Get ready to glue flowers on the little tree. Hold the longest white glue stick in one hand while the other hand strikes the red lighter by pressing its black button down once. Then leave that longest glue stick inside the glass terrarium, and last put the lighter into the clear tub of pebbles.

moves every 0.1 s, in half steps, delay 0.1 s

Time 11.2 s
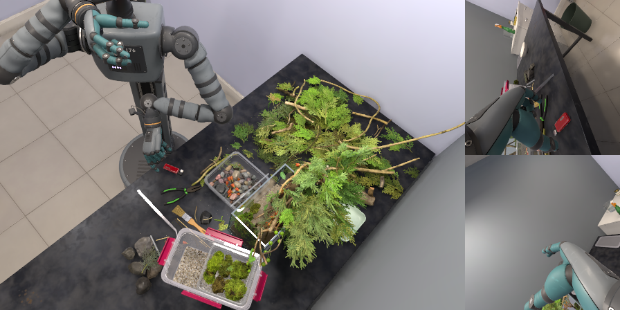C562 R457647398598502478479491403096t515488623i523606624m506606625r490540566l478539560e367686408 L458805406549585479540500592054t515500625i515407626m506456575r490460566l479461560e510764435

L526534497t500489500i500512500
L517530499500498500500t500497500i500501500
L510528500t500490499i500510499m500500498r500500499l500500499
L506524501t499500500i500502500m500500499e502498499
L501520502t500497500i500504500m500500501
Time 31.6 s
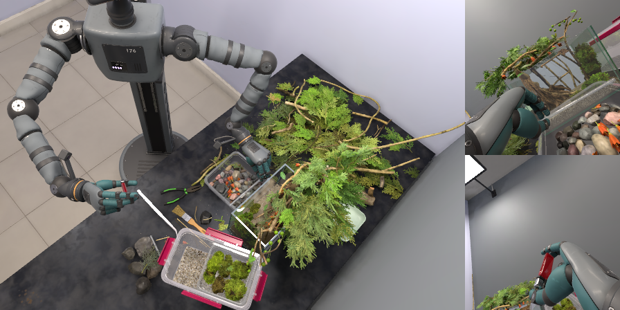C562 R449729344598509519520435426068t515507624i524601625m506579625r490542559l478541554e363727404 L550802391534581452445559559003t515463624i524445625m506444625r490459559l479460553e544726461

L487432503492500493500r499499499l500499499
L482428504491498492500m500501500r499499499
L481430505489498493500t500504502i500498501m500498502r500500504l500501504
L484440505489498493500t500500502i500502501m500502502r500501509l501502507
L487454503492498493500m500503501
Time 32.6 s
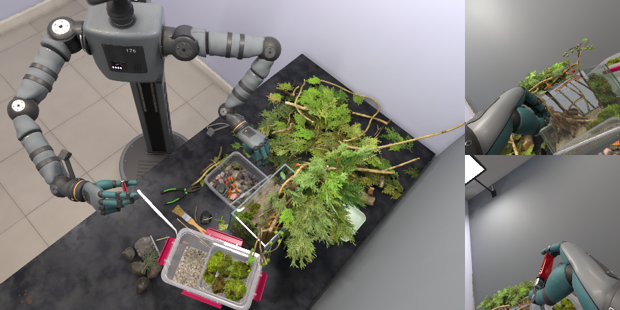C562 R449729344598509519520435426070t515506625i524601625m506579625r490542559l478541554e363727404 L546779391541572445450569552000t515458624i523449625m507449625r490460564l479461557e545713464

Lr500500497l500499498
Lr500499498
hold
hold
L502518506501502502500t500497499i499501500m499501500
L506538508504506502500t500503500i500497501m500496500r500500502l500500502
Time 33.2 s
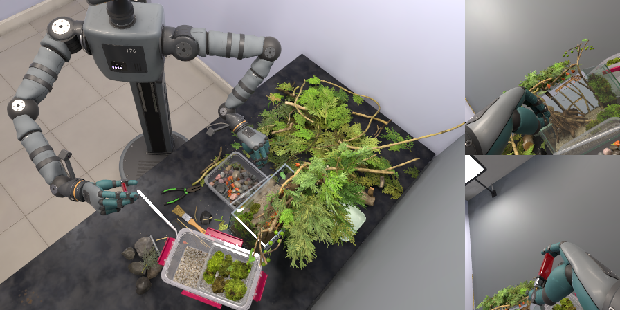C562 R449729344598509519520435426070t515506625i524601625m506579625r490542559l478541554e363727404 L545779391541572445450569552000t515458624i524449625m507449625r490459561l478460555e545713464

L509554511505508503500t500508500i501491501m500491500r500500503l500500503
L510560513505508503500t500510500i501489501m500490500r500499503
L509558511505508503500i500493499r500500502l500500502
L509550505505506503500i499497499r500500502
L509538498502504503500r500501501
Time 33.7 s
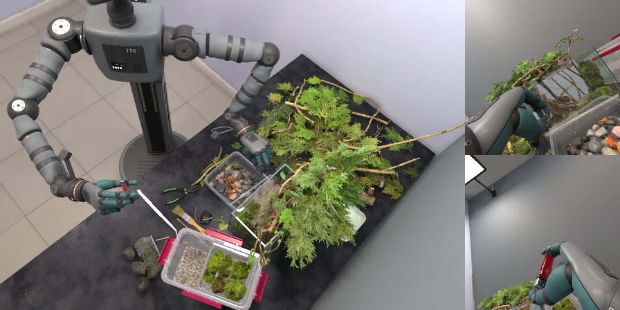C562 R449729344598509519520435426070t515506625i524601625m506579625r490542559l478541554e363727404 L548793393535576445451565559013t515467624i524439626m506439625r490458564l478460558e545719463

L506530495r500501501l501501501
L507524492r500501501
L507518489
L506516488
L504514489
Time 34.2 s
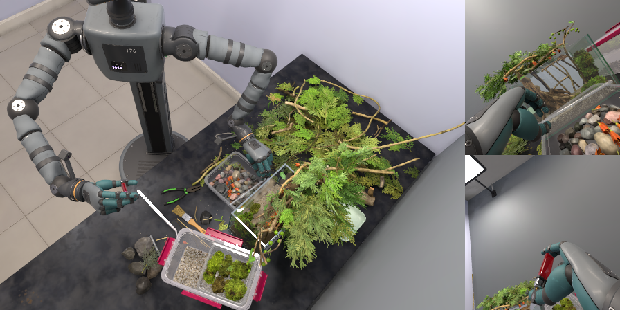C562 R449729344598509519520435426070t515506625i524601625m506579625r490542559l478541554e363727404 L550802391533577446451563560015t515468624i524438625m506438625r490460566l479461559e544725461

L501508494
hold
hold
L500498503
hold
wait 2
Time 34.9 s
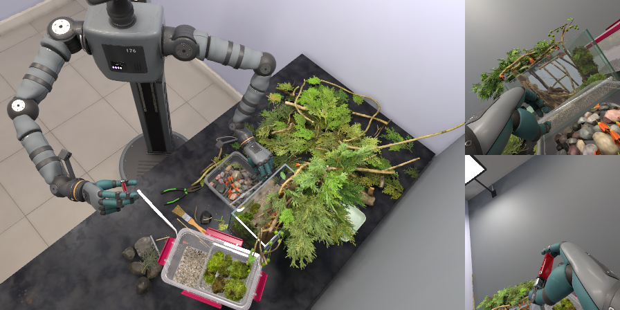C562 R449729344598509519520435426070t515506625i524601625m506579625r490542559l478541554e363727404 L551804390533577446451563560015t515468624i524438625m506438625r490460566l479461559e544728461

L500500500
L500500497
L500500497
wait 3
Lt500495500i500504500m500505500
hold
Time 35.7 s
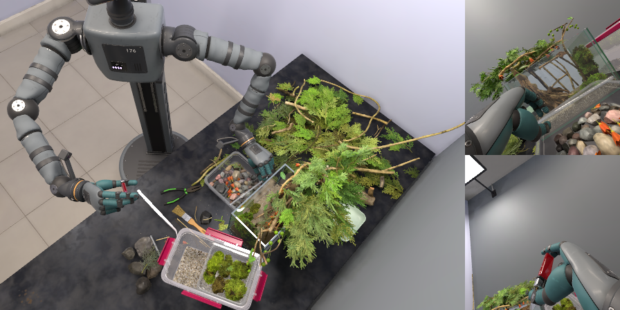C562 R449729344598509519520435426070t515506625i524601625m506579625r490542559l478541554e363727404 L552804389533577446451563560015t515468624i524438625m506438625r490460566l479461559e544728461

Li500505500m500505500
Lt500496500i500505500m500505500
Lt500496500i500505500m500505500
Lt500499500i500501500m500501500
Lt500495498i499502499m500502498r500500499l500500499
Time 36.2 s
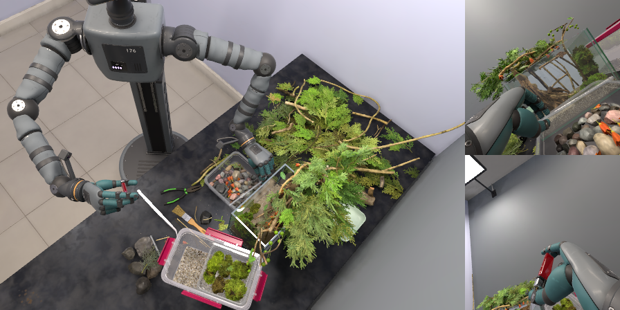C562 R449729344598509519520435426070t515506625i524601625m506579625r490542559l478541554e363727404 L552804389533577446451563560004t515463625i524444626m506444626r490460566l479461559e544728461

Lt501491496i499503498m499504497r500500497l500500497
Li499504498l501500497
Li499505498m500505498r500500497
Lt501492498r500500497l501499498
Ll500500498
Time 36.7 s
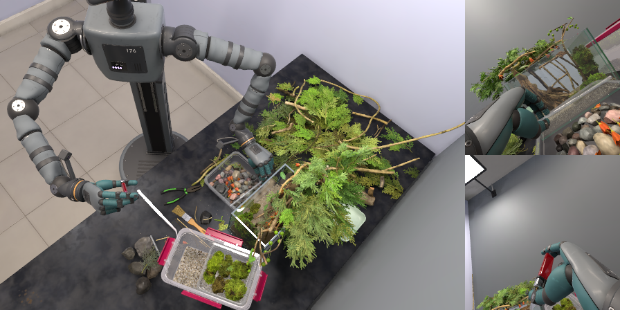C562 R449729344598509519520435426070t515506625i524601625m506579625r490542559l478541554e363727404 L552804389533577446451563560003t515462624i523444625m506445625r490460563l479461557e544728461

Lr500500497l500500498
Ll500500498
Lr500499497l500499498
hold
hold
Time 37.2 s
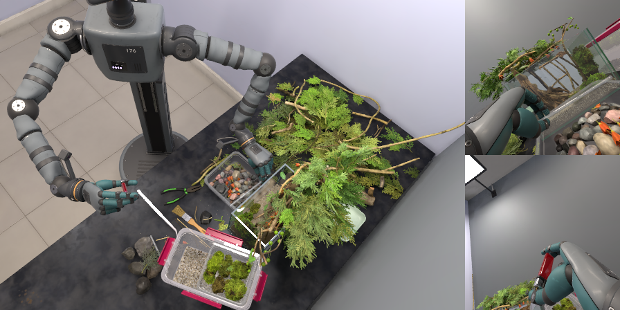C562 R449729344598509519520435426070t515506625i524601625m506579625r490542559l478541554e363727404 L552804389533577446451563560003t515463624i523445625m507445625r490460559l479460553e544728461

Lr500499498l500499498
L497492502
L497474502
L495456504499500498500r499499499l500499500
L490438503498498497500
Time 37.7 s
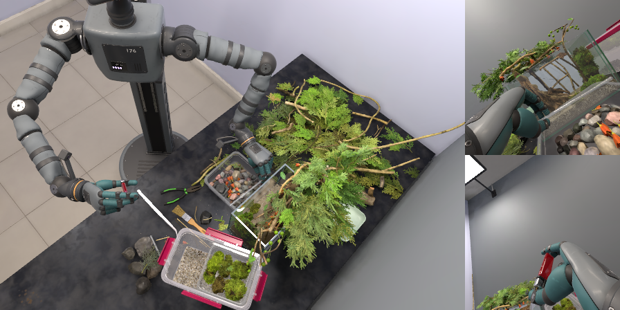C562 R449729344598509519520435426070t515506625i524601625m506579625r490542559l478541554e363727404 L552802389533577446451563560003t515463624i523445625m507445625r490458556l478459551e544726461

L485430504493494495500
L482428504491492495500
L480434503493494495500
L482446504493496495500
L490462503495496497500
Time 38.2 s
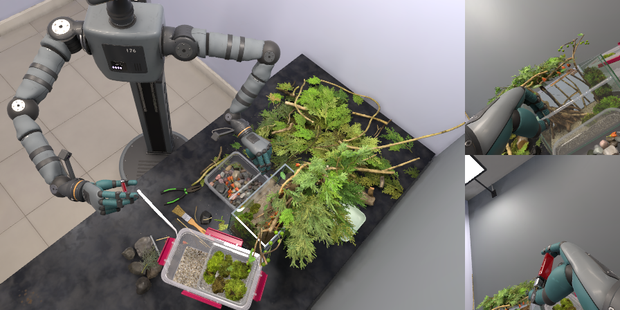C562 R449729344598509519520435426070t515506625i524601625m506579625r490542559l478541554e363727404 L548784390539573444451568555003t515463624i523445625m507445625r490458556l478458551e545716463

L494482502
hold
hold
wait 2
Lt500491497i500504499r500499500
hold
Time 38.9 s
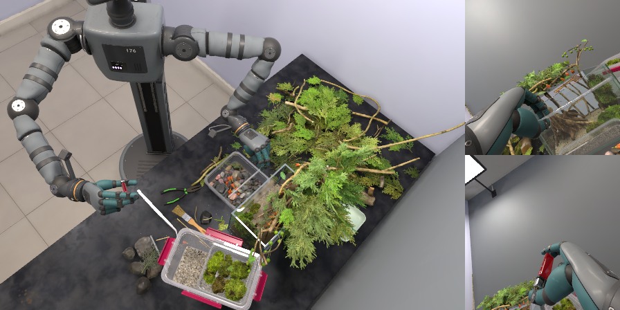C562 R449729344598509519520435426070t515506625i524601625m506579625r490542559l478541554e363727404 L547780390541571443451570552003t515463624i523445625m507445625r490458556l478458551e545714464

hold
Rt502516499i500492501m500493499
Rt503531496i499484502m500486497
Rt503542491i499478502m500480494r500500499l500500499
Rm500480494r500501498l500501498
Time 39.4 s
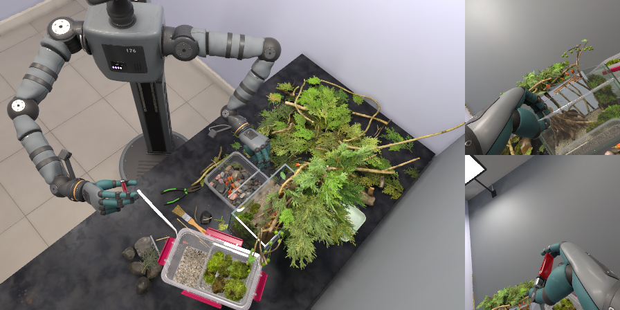C562 R449729344598509519520435426062t516511624i524597626m506577625r490542559l478541554e363727404 L547780390541571443451570552003t515462624i524445625m507445625r490457556l478458551e545714464

Rt502533493i499481502r500501498
Rt501530494i499480502r500501498
Rm499481495l501500499
hold
hold
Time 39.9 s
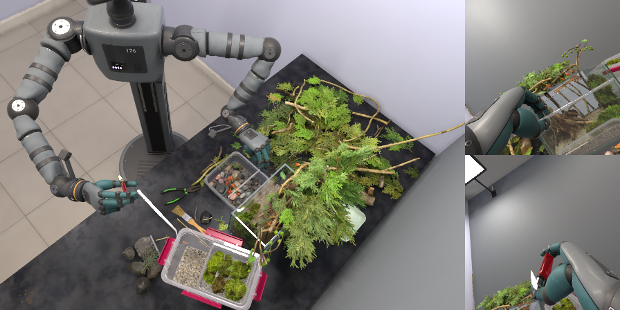C562 R449729344598509519520435426055t516516623i524596626m506576624r490543557l478542552e363727404 L547780390541571443451570552003t515462624i524445625m507445625r490457556l478458551e545714464

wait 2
R497498502
R494498502
Lt501491497
Ri499481501m500482495
hold
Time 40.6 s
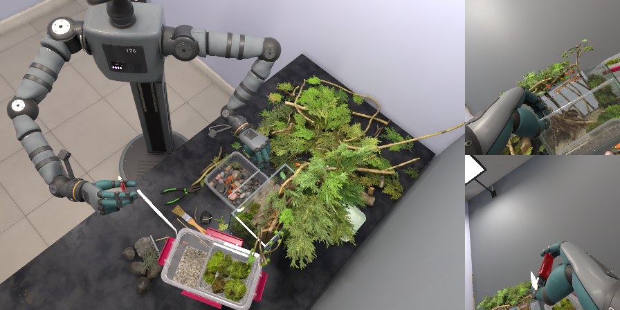C562 R449729344598509519520435426055t516516623i524595626m506576624r490543556l478541551e363727404 L547780390541571443451570552003t515462624i524445625m507445625r490457556l478458551e545714464

Rt500528495i499485501m500486497r500501499
Rt499519498i499491502m500490499l500501499
Rt499510500i500496501m500494500
Rt500506501i500497501m500495500
Rt500504501i500497501m500495500
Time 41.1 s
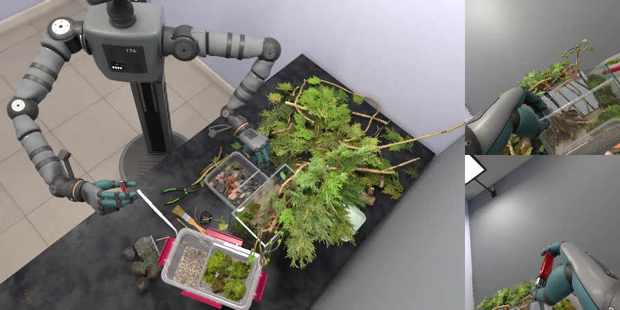C562 R449729344598509519520435426060t515513624i524597626m506578625r490543556l478542550e363727404 L547780390541571443451570552003t515462624i524445625m507445625r490457556l478458551e545714464

Rt500504501i500498501m500496500
Rt501505500i499498500m500496499
Rt501504500i499498500m500497499l500499501 L498494501
Ri500499500r500499501 L498476494499498498500
Rt500504500r500499502l501499502 L499456483496494495500
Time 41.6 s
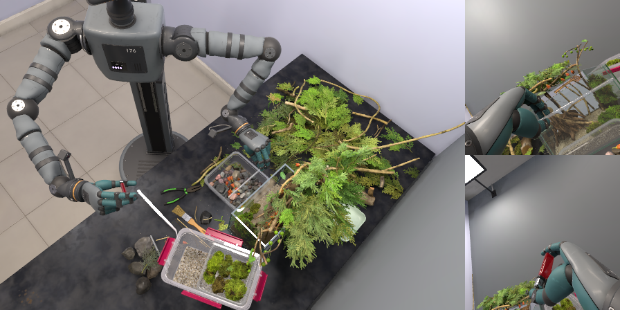C562 R449729344598509519520435426066t515508624i524598625m506579626r490543556l478542551e363727404 L547779389541571443451570552003t515462624i524445625m507445625r490457556l478458551e545714464

Rt500503501r500499502 L508448465492494493500
Rm500497500r500499502l501499502 L520450448488494489500
L530468438489498483500
R500500503r500500501 L531488440493502478500t502491497
Ri500500501r500500501l500500501 L519496462499504470500
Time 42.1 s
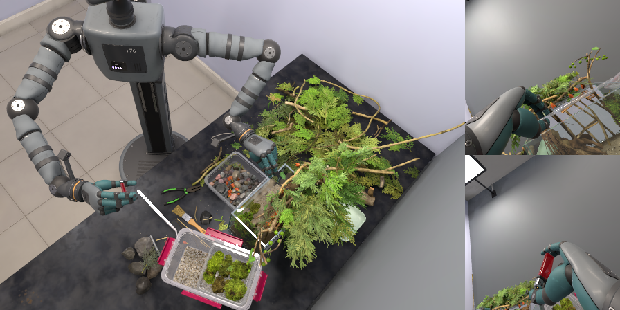C562 R449729344598509519520435426069t515506625i524599625m506580626r490542559l479540553e363727404 L553768376550562440458579545003t515462624i524445625m507445625r490457556l478458551e545715462

Rt501504500 L501498489507506467500
L494500502511506466500
Ri499496500m500497499r500500501 L494500502514506466500
L494502502514506466500
L494502502512508467500
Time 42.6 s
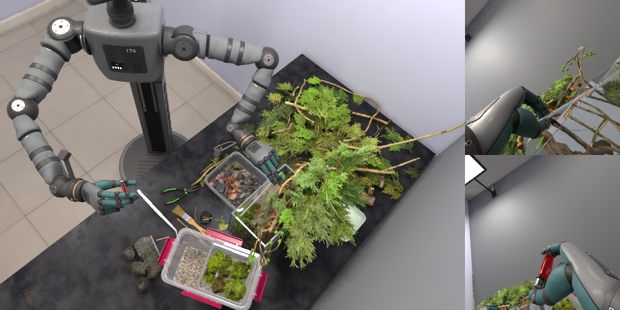C562 R449729344598509519520435426069t515506624i524600625m506579625r490542560l478540554e363727404 L554767373565549441486583554003t516462624i524444625m507445625r490457556l478458551e545721460

Ri500499500 L496500501512508467500
L496500501511506466500
L494502502511506466500
L494502502514506466500
L496500501514506466500
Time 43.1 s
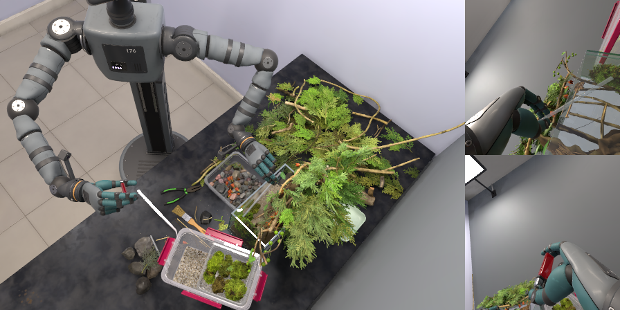C562 R449729344598509519520435426068t516506624i524599625m506579625r490542560l478540554e363727404 L554767373574533442516576563003t516462624i524444625m507445625r490457556l478458551e545723460

L496500501512506467500
L496500501512506467500
L494500502512508467500
L490500497512510467500
L487502493514510469500
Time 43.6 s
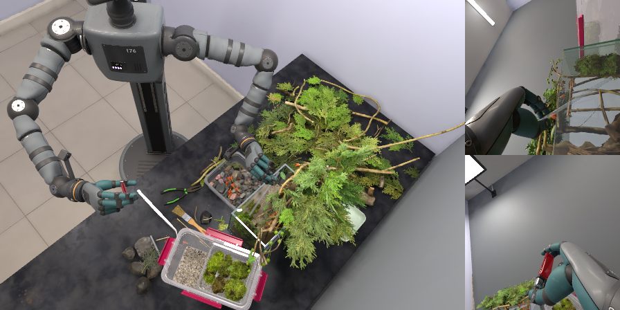C562 R449729344598509519520435426068t516506624i524599625m506579625r490542560l478540554e363727404 L553767372578516440541558570003t516462624i524444625m507445625r490457556l478458551e544723460

L481500489515512470500
L478500489516514469500
L480498488516514469500
L480498488515514470500
L479498486515514470500
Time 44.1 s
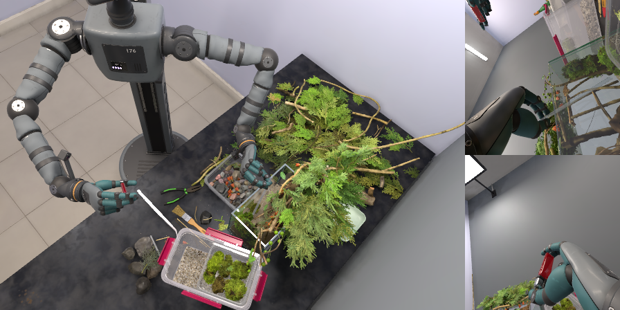C562 R449729344598509519520435426068t516506624i524599625m506579625r490542560l478540554e363727404 L548767368574503432563532570003t516462624i524444625m507445625r490457556l478458551e545722460

L478500485515514470500
L474504483514512473500
L469508481514512476500
L469506481513512482500
L475504481513510484500
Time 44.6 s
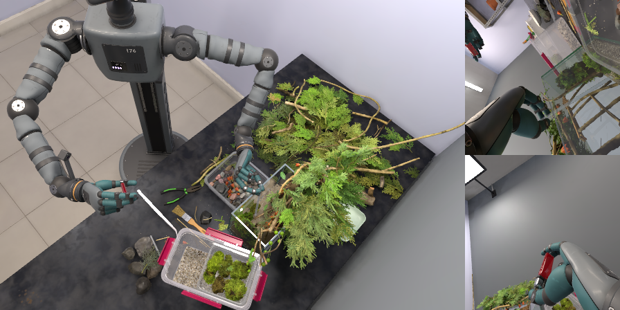C562 R449729344598509519520435426068t516506624i524599625m506579625r490542560l478540554e363727404 L541769362565496424576504565003t516462624i524444625m507445625r490457556l478458551e545722460

Rt499504500i501500501l501500501 L479504486510508487500
L483504491507506489500i498505498
L489502496
hold
Lt500492497
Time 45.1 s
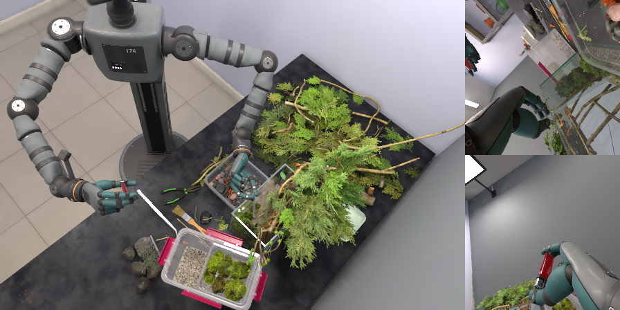C562 R449729344598509519520435426069t515506624i525601625m506579625r490542561l479540555e363727404 L537770359560495420579493560003t516462624i523444625m507445625r490457556l478458551e544723459

hold
hold
hold
hold
Rt501504500i499497500
hold
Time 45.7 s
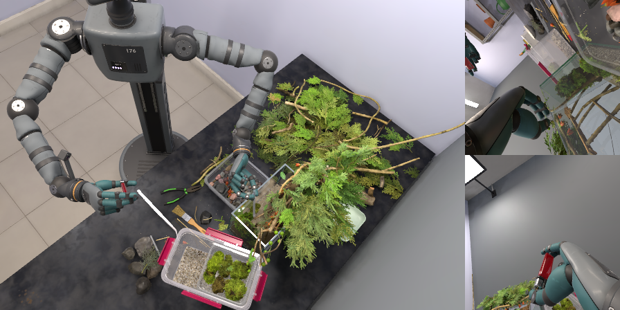C562 R449729344598509519520435426069t515506624i525601625m506579625r490542561l479540555e363727404 L537770359560496420579493560003t515463624i523445625m507445625r490457556l478458551e544723459

hold
hold
Lt501494498i500503499m499503499
Lt500498500i500501500m500501500
Lt500501500i500499500m500499500
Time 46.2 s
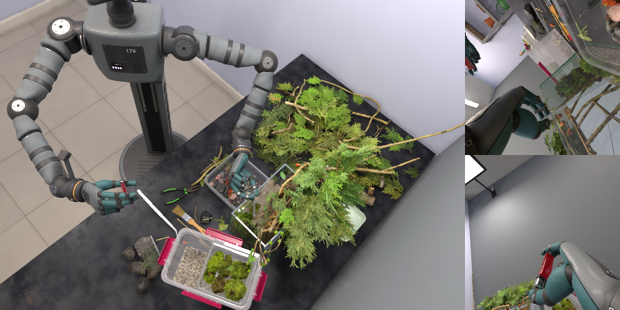C562 R449729344598509519520435426067t515507624i524599625m506579625r490542561l479540555e363727404 L537770359560496420579493560003t515463624i524445625m506445625r490457556l478458551e544723459

Lt500501500i500499500m500499500
Lt500502500i500498500m500498500
Lt500502500i500497500m500497500
Lt500505500i500494500m500493500r500501501l500501501
Lt500503500r500500503l500500503
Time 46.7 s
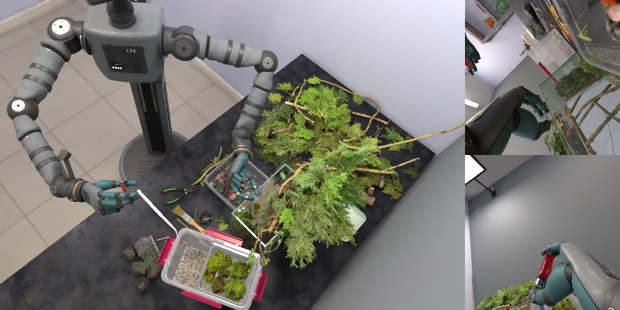C562 R449729344598509519520435426067t515507624i524599625m506579625r490542561l479540555e363727404 L537770359560496420579493560010t515466624i524441625m507442626r490457556l478458551e544723459

Lt500503500r500501504l500501504
Lr500503504l501502506
Lr500502504l501502504
Lr500502504l500500502
Lr500500502l500500502
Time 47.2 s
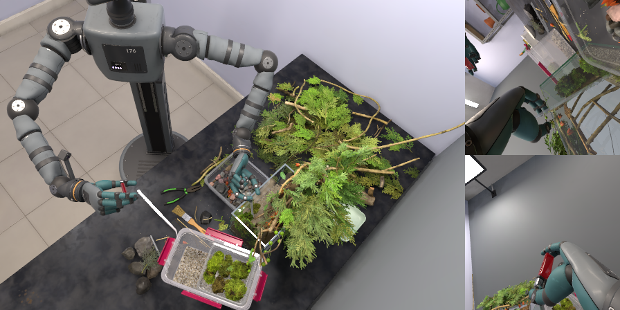C562 R449729344598509519520435426067t515507624i524599625m506579625r490542561l479540555e363727404 L537770359560496420579493560018t515469624i524437625m507436626r490460562l478460558e544723459

Lr500500502
L500498500r500500502
L505496493r500500502l501501501
L509496485
L495496478
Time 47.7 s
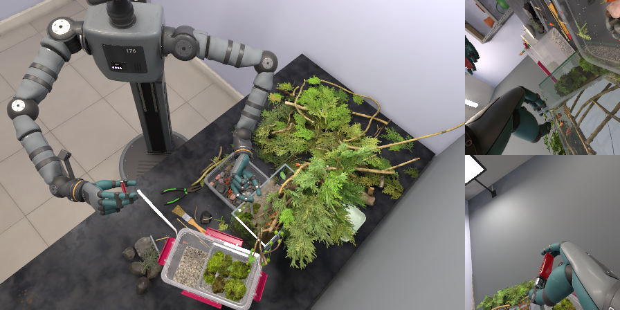C562 R449729344598509519520435426067t515507624i524599625m506579625r490542561l479540555e363727404 L538770358560496420579493560018t515470624i524437625m507436626r490460566l479461560e544723459

L477496475r500499500
L469498474
L467498475e491522476
L470498475e490522475
R498498504 L471498477e490520475
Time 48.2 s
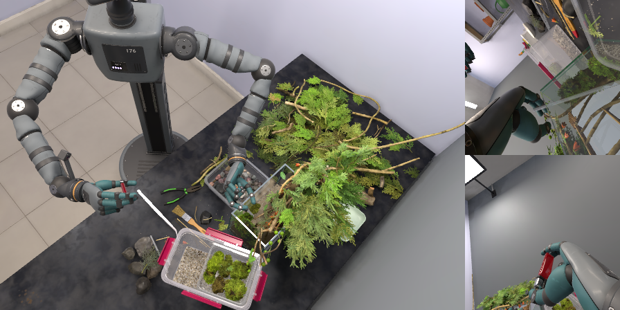C562 R449729344598509519520435426067t515507624i524599625m506579625r490542561l479540555e363727404 L532769350560495420579493561018t515470624i524437625m507436626r490460566l479461560e543728455

L474500480e490520477
L476496483
L482498487
L484498490
L484498490
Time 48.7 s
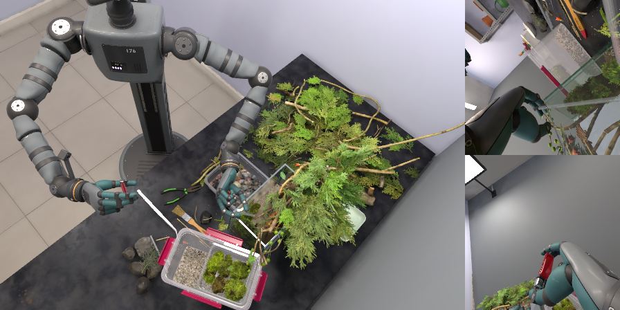C562 R449729344598509519520435426067t515507624i524599625m506579625r490542561l479540555e363727404 L526770344560496420579493561018t515470624i524437625m507436626r490460566l479461560e541733450

L484494490
L481470495
L478448502
L487460506
hold
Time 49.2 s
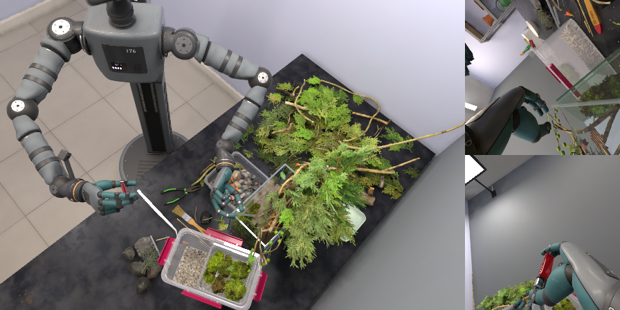C562 R449729344598509519520435426067t515507624i524599625m506579625r490542561l479540555e363727404 L522763343560495420579493560018t515470624i524437625m507436626r490460566l479461560e540732449

hold
hold
hold
hold
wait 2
R509498511508496497500 L482490519t500506500i500494500m500495499
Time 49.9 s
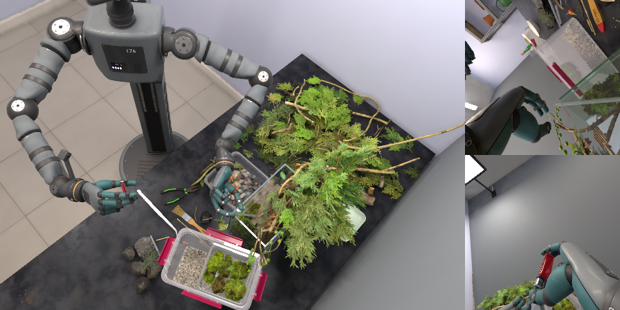C562 R449729344598509519520435426067t515507624i524599625m506579625r490542561l479540555e363727404 L522762343560496420579493560018t515470624i524437625m507436626r490460566l479461560e541731449

R523498520515492493500 L465480536t500511500i500488500m500489499
R535500528519490492500 L451468554501500504500t500513500i500487500m500487500
R539498530523488490500 L448458567504502512500
R540498532525488490500 L455446572509504524500
R539500530525488490500 L468438569511506537500
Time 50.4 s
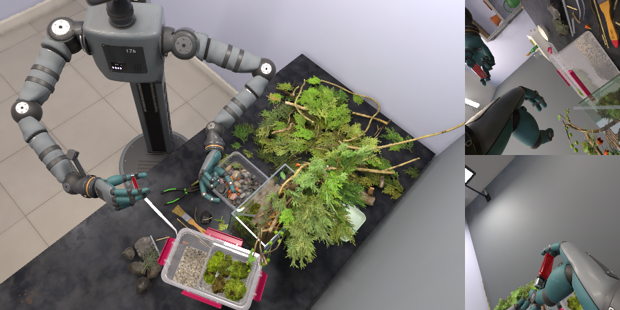C562 R457729350596498528523447419067t515507624i524599625m506579625r490542561l479540555e366728404 L512755355559502420580497559045t515483624i524423625m507423625r490460566l479461560e543726453

R542500530525488490500 L484438561513508546500
R542498530525488490500 L497442551515510552500
R542498530524488489500 L503442546515510552500
R539500530524490489500 L503444546515510552500
R539500530525488490500 L503446546515510552500
